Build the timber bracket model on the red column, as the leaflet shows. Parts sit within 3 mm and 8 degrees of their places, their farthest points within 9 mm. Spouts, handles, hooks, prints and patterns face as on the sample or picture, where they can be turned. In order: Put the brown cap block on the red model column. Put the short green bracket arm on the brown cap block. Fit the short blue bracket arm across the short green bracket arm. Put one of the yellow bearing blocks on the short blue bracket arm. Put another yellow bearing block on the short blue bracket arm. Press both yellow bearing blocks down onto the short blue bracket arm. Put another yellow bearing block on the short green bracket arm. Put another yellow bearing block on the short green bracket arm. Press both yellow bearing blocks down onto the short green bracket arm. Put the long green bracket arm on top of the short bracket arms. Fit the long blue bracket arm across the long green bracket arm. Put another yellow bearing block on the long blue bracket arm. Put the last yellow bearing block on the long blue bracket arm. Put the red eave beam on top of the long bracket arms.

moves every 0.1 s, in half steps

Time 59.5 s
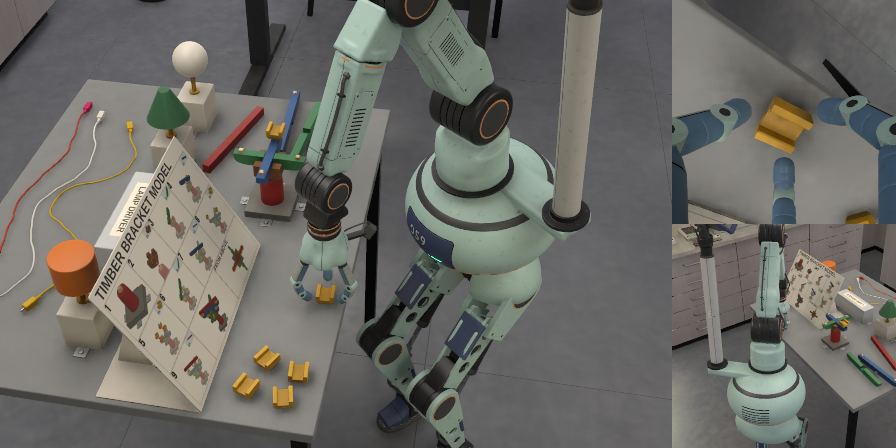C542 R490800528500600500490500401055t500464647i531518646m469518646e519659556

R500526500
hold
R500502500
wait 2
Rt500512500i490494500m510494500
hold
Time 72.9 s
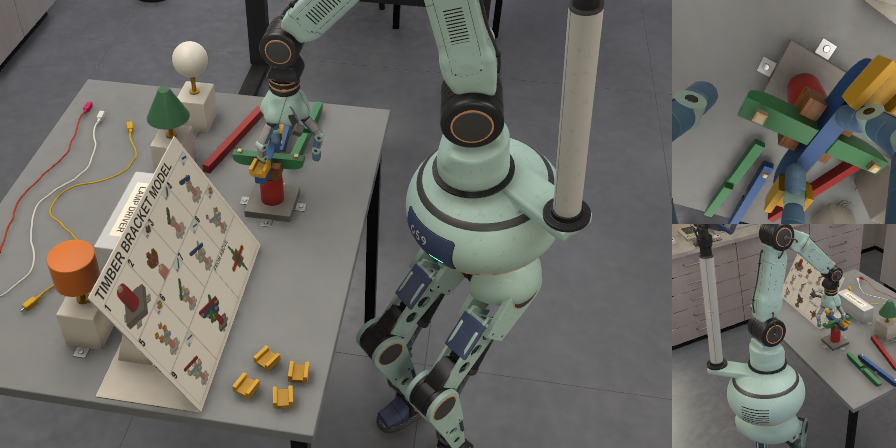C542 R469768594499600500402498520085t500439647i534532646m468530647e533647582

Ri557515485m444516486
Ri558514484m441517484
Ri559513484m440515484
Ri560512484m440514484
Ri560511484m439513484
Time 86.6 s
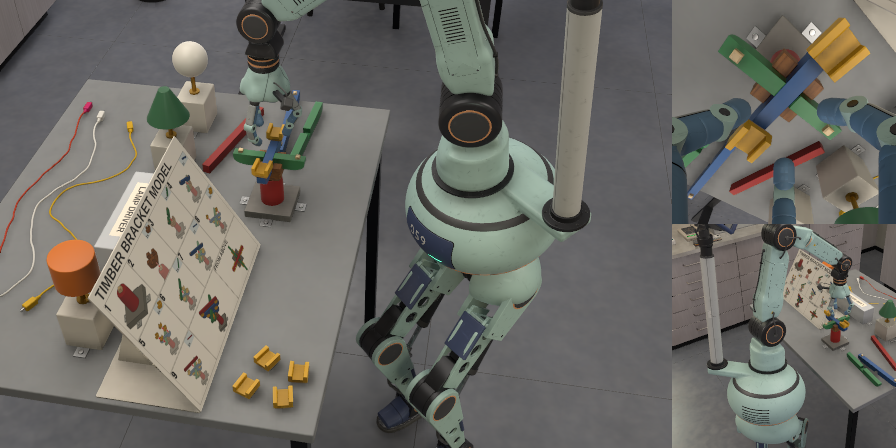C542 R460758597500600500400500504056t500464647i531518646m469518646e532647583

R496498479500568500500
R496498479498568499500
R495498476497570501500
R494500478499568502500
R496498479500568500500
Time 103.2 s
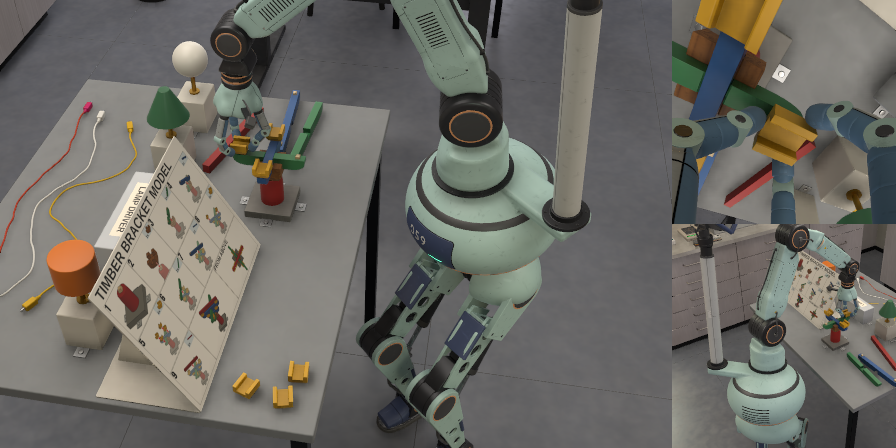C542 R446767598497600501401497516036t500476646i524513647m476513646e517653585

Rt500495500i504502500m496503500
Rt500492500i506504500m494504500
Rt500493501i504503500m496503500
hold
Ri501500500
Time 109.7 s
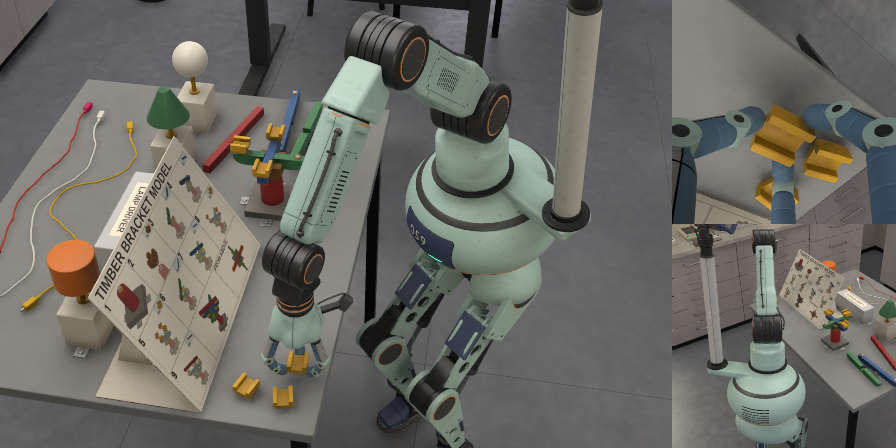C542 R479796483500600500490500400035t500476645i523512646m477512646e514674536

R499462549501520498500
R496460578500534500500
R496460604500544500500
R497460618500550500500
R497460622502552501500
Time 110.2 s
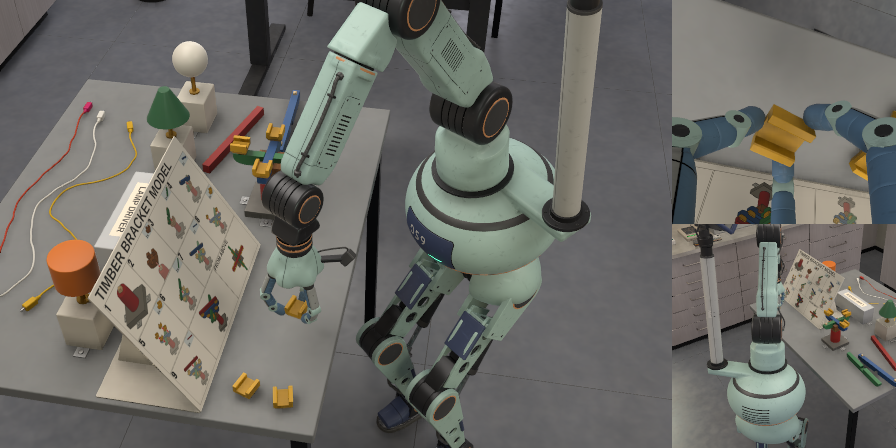C542 R478785508500600499455499411035t500476645i523512646m477512646e518661551

R496460626503554499500
R495460628503554499500
R496462626502554501500
R496462626502554501500i493497498m509498497
R497460628503554499500
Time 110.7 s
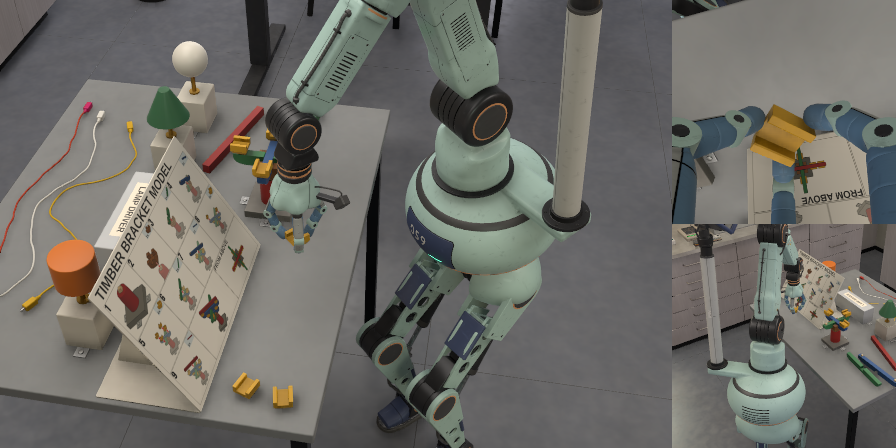C542 R476775543499600500417499444035t500476645i523512646m477513646e529650571

R495462628503554499500
R494462630502554501500
R494460630502554501500i491497497m508497497
R496462626503554499500
R496468615503550499500
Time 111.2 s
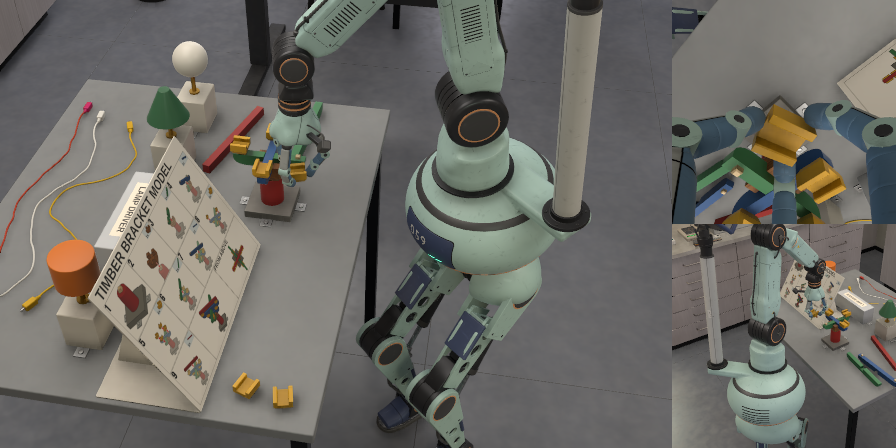C542 R475764577499600500400499491035t500476645i523512646m478513646e541645580

R497474602504544502500
R496486583504534502500
R496498561503526499500
R497510533503514499500i491498497
R498516510
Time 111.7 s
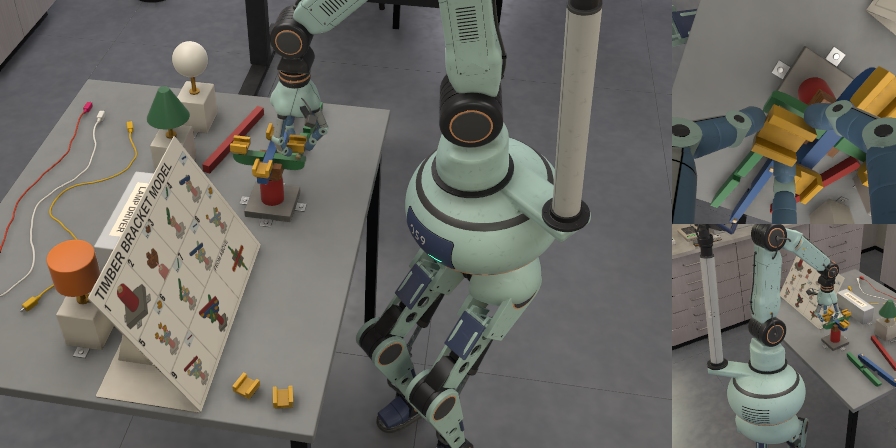C542 R475763593499600501401499515035t500476645i523512646m478513646e542645581

R499510502m507496497
Rt500503499
R500500500i491497497
Rm508497497
R500502500
R500508500499500502500
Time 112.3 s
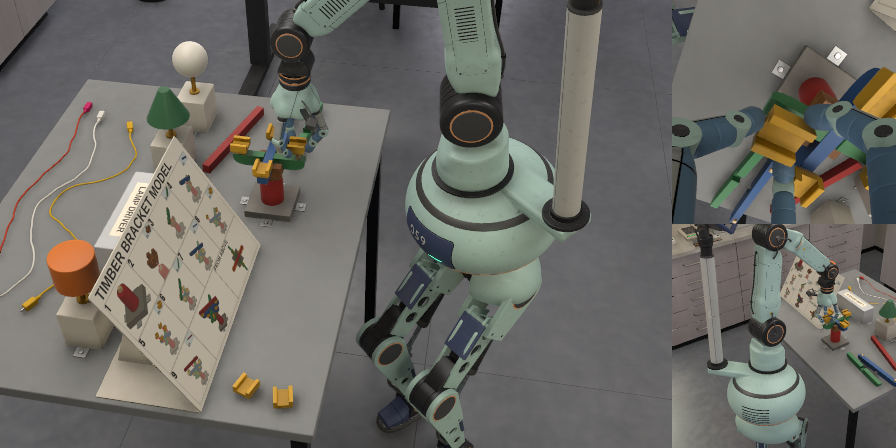C542 R474764593499600501401499515035t500476645i523513646m477513646e541645581

R502514501i492497497
R502516501499500502500
R500514500m509498497
R500508500
hold
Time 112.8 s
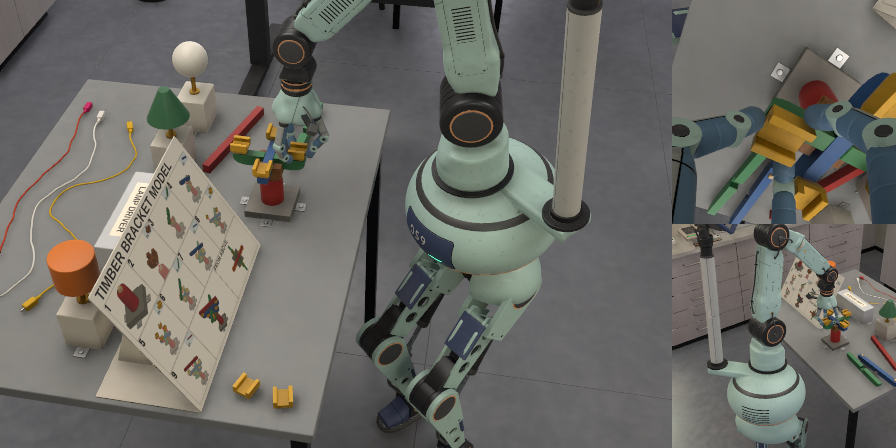C542 R475767593498600501401498515035t500476645i523512646m477513646e539646582

hold
Rt500503499i494498498m506498498
Rt500501500i498499500m502499500
Rt500499500i501501500m499501500
Rt500497500i503502500m497502500
Rt500495500i504503500m496503500
Rt500493500i506504500m494504500
Rt500494501i504503500m496502500
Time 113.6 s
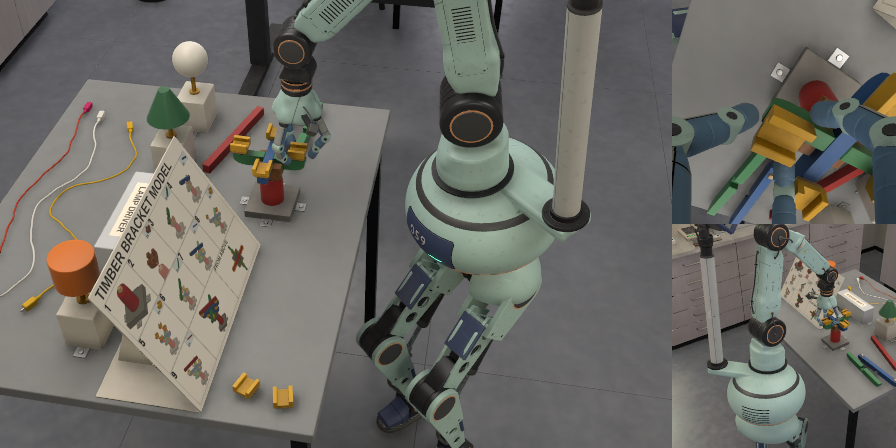C542 R475768593498600501401498515047t500469646i528516646m472516646e539646582

Rt500496501
Rm499500501
hold
Rt500499500
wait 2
R500490500
R500478500
R500462500
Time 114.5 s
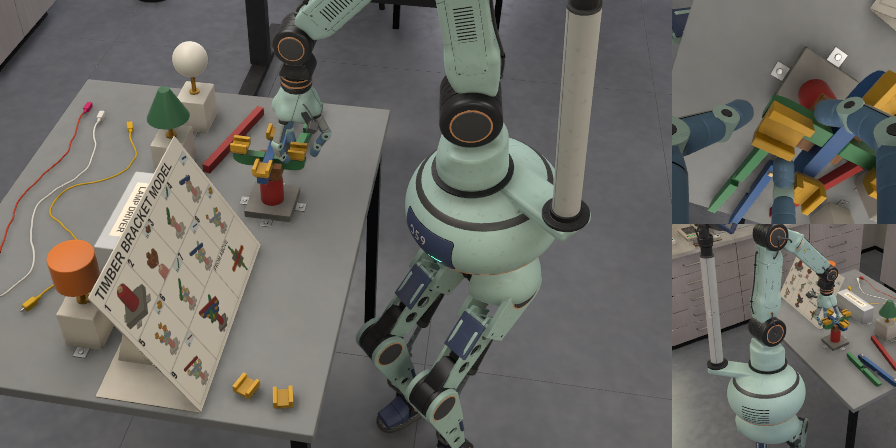C542 R475765593498600501401498515052t500466646i529517646m470517647e541645581

R499452502500496500500t500494500i505503500m495503500
R496452505502486501500t500482500i516509500m485509500
R493462506501474498500t500473500i524514500m477514500
R488474508501460498500
R485488511501450498500m488507499
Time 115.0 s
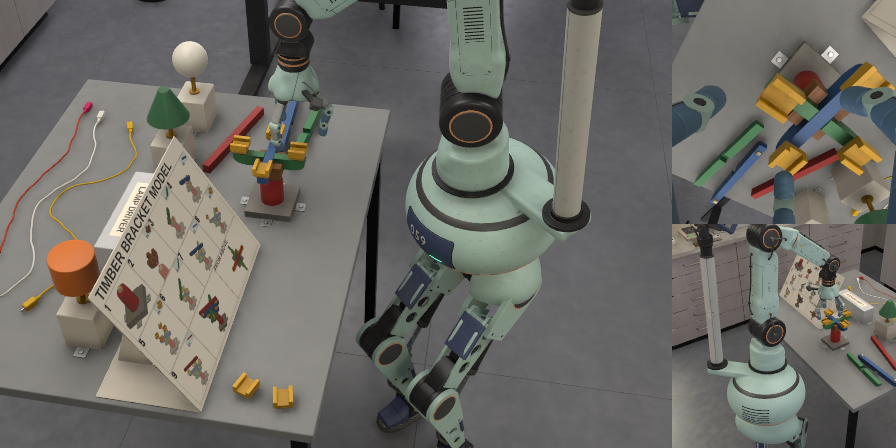C542 R473754594498600501400498496099t500442647i549529647m451528648e547644581

R483500515501444498500
R483506515501442498500
R481510514503442499500
R481512514503440499500
R483512515500440500500
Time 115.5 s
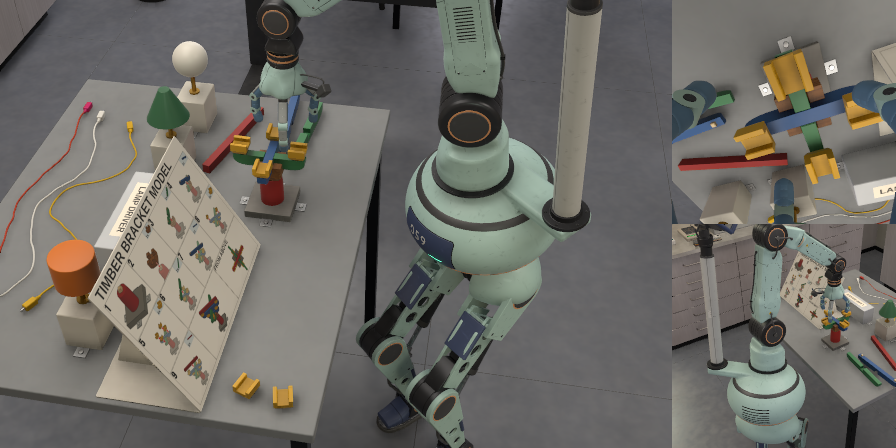C542 R468756598499600501417500445108t500438647i554531646m446531647e540645582

R483512515500440500500
R484512513501442498500
R482512512501442498500
R482512512500446500500
R487510512500452500500
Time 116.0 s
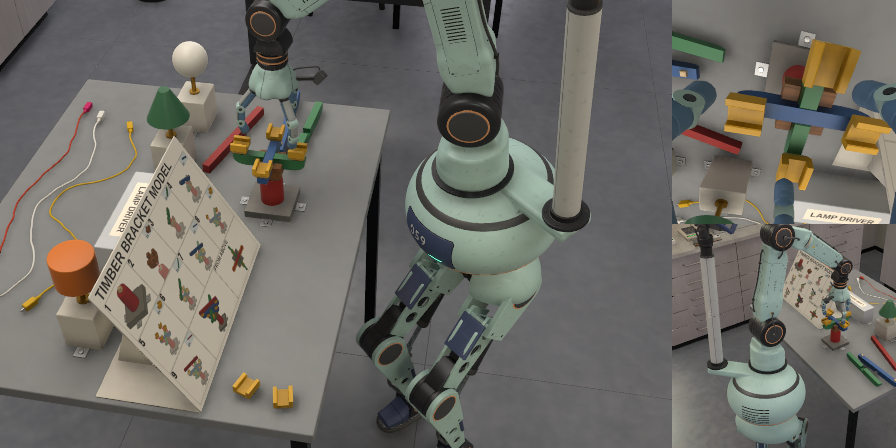C542 R464759602500600500458500409108t500438647i554531646m446531647e533647584

R490508509502462501500
R491506505502472501500
R494504504500480500500
R497502503500486500500
hold
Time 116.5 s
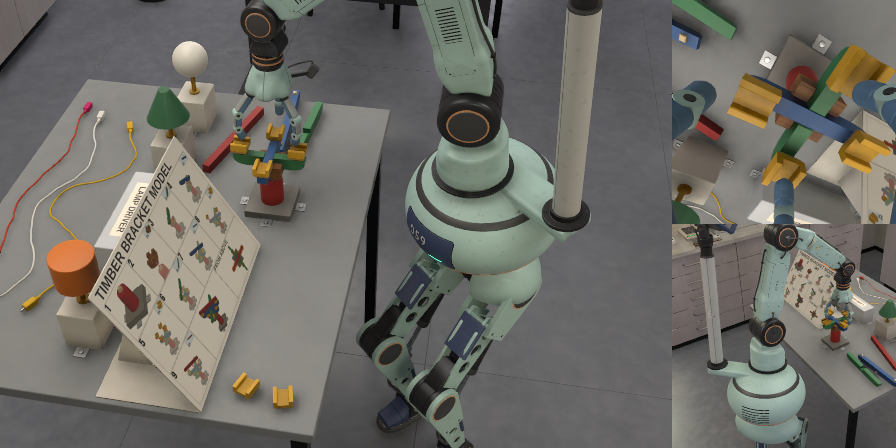C542 R462761604500600500482500402108t500438647i554531646m446531647e530648584

R500500500500498500500
hold
hold
R500508500
R501514498
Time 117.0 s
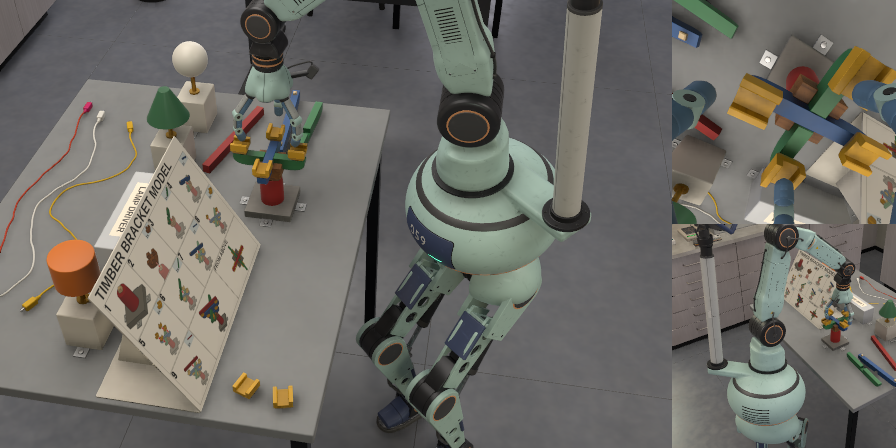C542 R462762604500600500483500401108t500438647i554531646m446531647e530648584

R501516498
R500514500
R499512502
R500508500
R500510500
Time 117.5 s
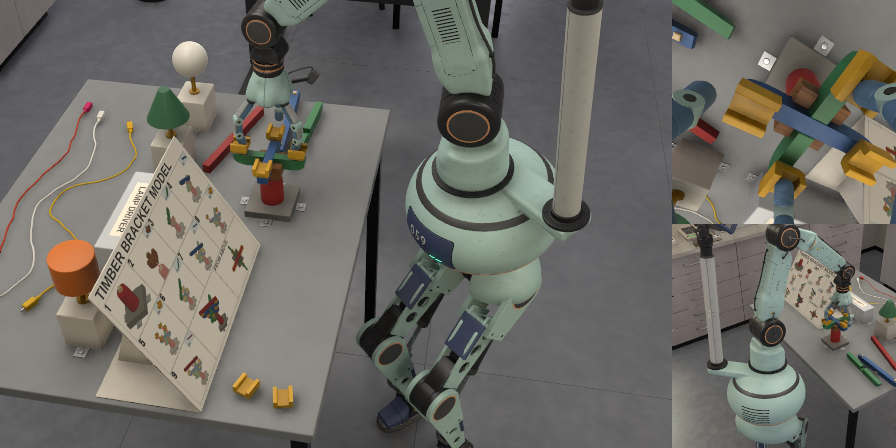C542 R462764603500600500483500401108t500438647i554531646m446531646e528648585

R500512500
R499514502i499500501
R499518502
R500520500m500500501
R500524500
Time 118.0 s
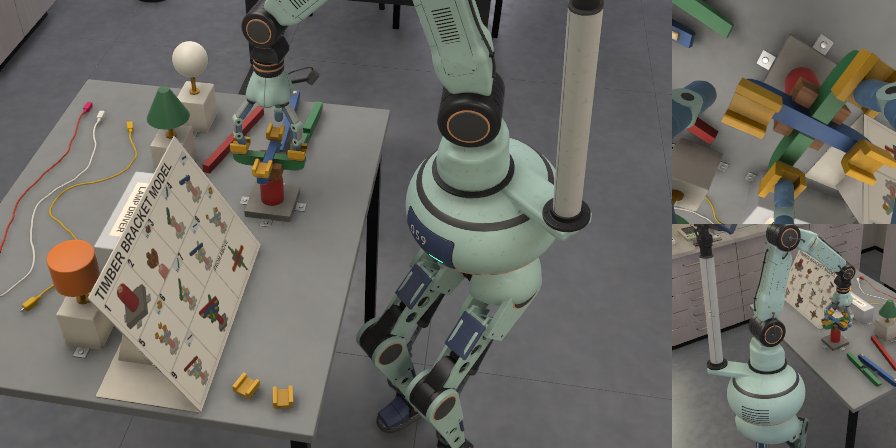C542 R462764603499600498483498401109t500438647i555531646m446531646e528648585

R500526500
R502528501i498499502
R502528501
R503528499m500500502
Ri499501502m500500502
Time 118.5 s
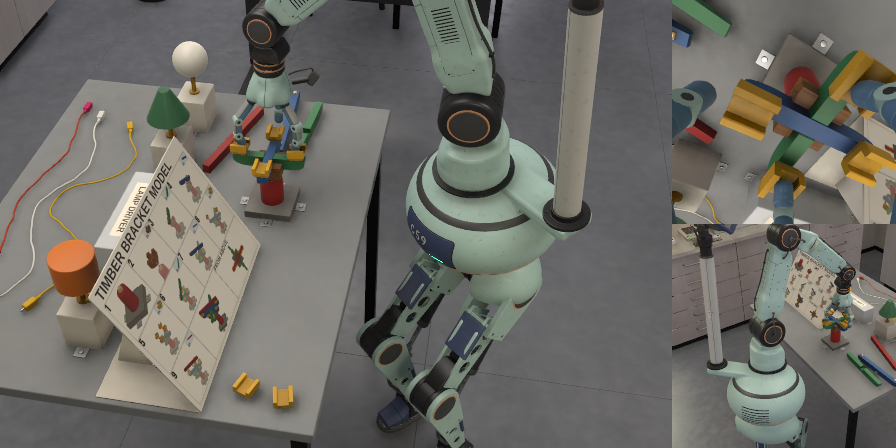C542 R462765603499600497483497401108t500438647i553530646m446531646e527649585

hold
R500526500i499501502
Ri499501502m502500502
hold
R502526501i498501502m503500502
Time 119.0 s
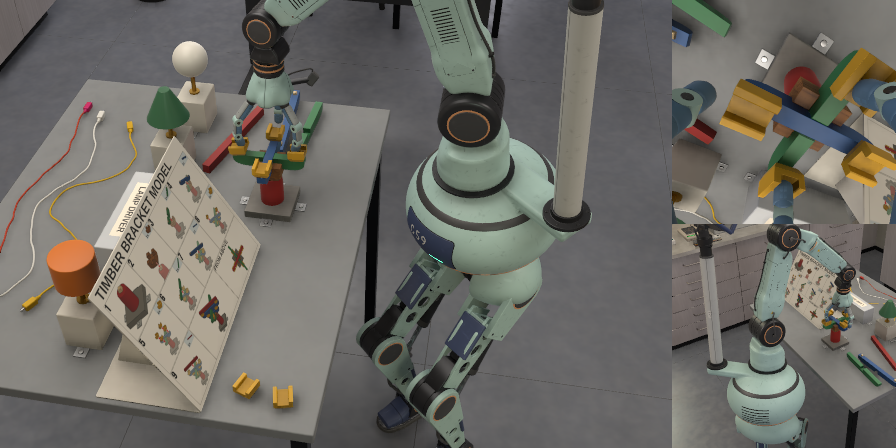C542 R461765603499600497483497401110t500438647i555531646m444531646e527649585

R502528501
R503530499m504499502
R503532499i497501502
Rm506498502
R502532501i496501502
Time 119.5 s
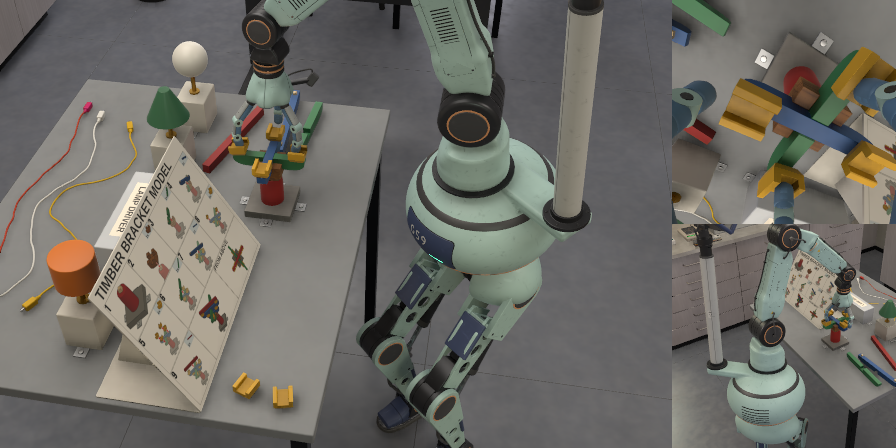C542 R461766603499600497484496401112t500438647i556531647m442533646e527649586

Rm508496502
Ri495501502m509496502
Rm510495502
Rm510495502
R506532500i494501502m511495502
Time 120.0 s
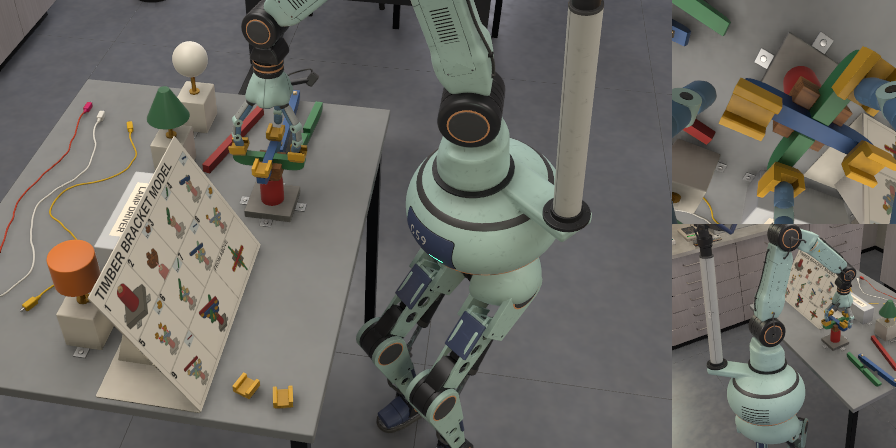C542 R461766603499600496484496401112t500438647i556531646m443533646e527649586

hold
R508532501i493501502m512494502
R508532501m513494501
Rm514494501
Ri494499502m515494501
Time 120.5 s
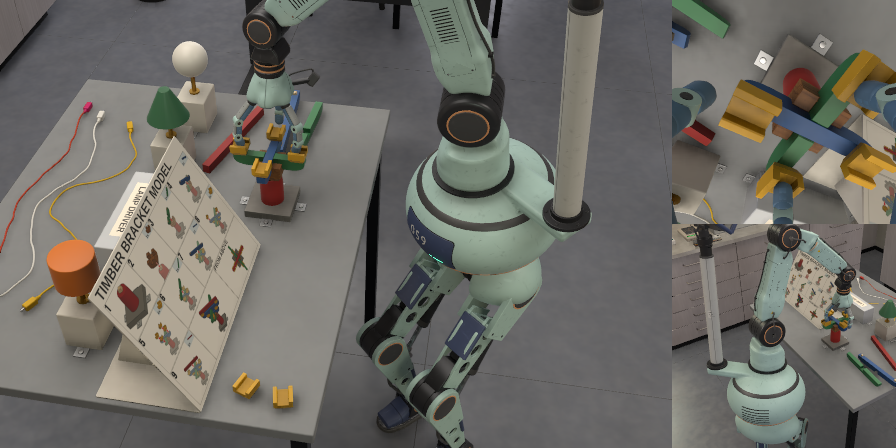C542 R462766604499600496484496401111t500438647i554532646m443532646e527649586

Rm516494502
Rm516494502
R506530500i493498502m516494502
R508530501m517494502
R508530501507502499500
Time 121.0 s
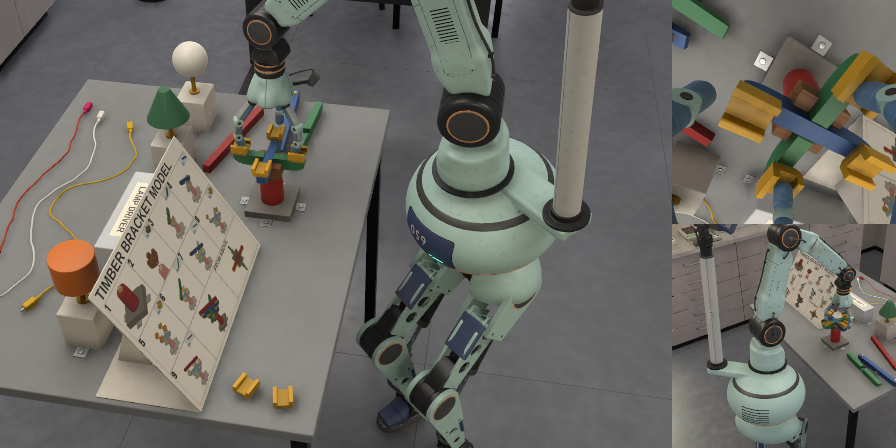C542 R462766603499600496483496401111t500438647i554532646m443532646e527649586

R510530502m518494502
R510530502508502497500m519493502
R508530501510502497500i494497502
hold
Ri496496503m513494502
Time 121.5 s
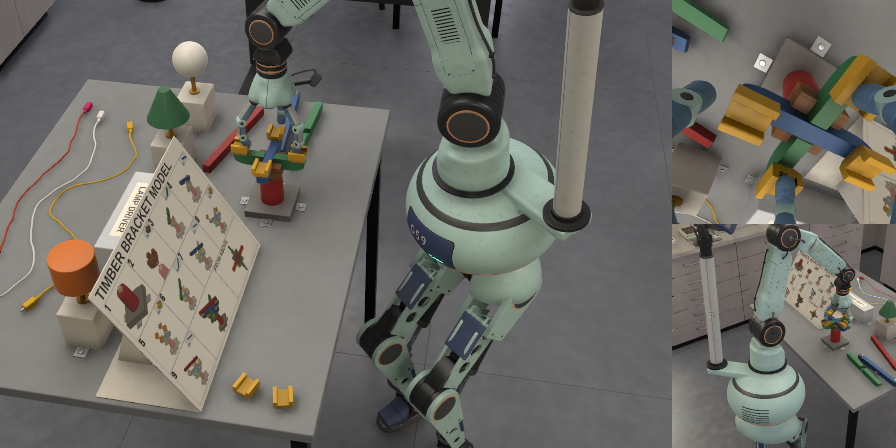C542 R463766603499600497482496402104t500438647i552532646m452529646e528648585

Rm510495502
Rm508496502
Ri497496502m505497502
Rm503498502
R504530502i498496502m502499502
R504528502m500499502
R501526503508498497500i499496502m499500502
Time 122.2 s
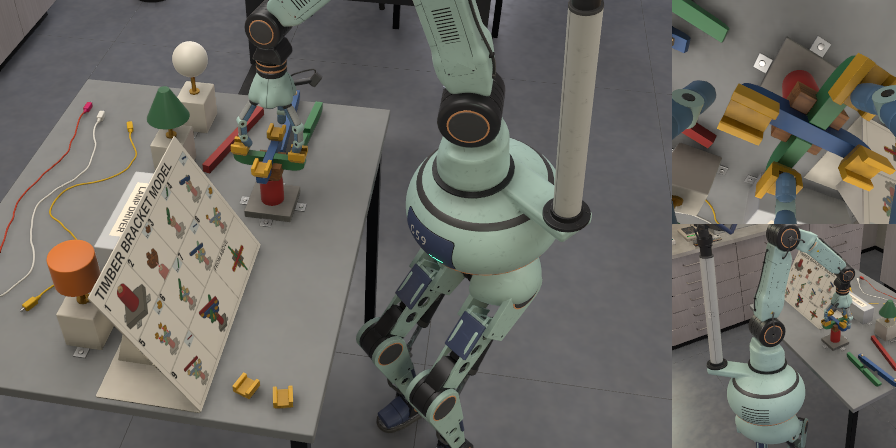C542 R463766603499600497482497402102t500438647i552532647m453529647e528648585

R501522503m498500502
R499518502507498499500i500496502m496500502
R498516504m494501502
Rm493502501
R501516503505498498500i501495501m491502500
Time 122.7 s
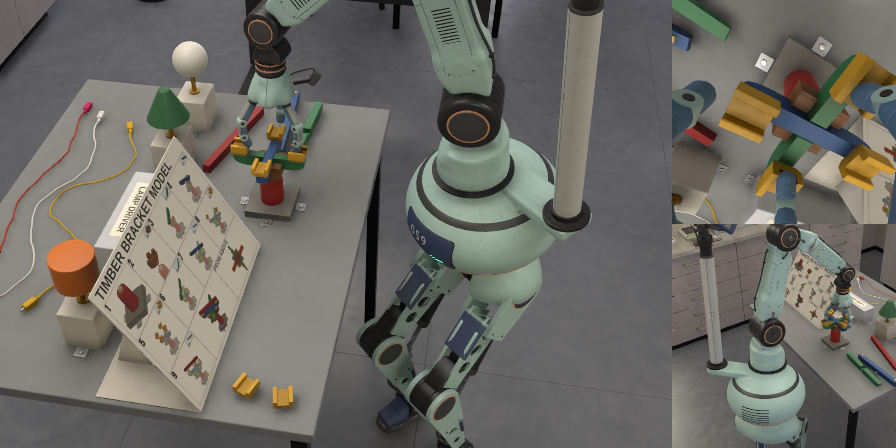C542 R462765604499600497483497401102t500438647i552532648m454529648e528648585

Rm489503499
Ri502495500m488503499
Rm489503499
Rm491502499
R501514503i502495500m493502499
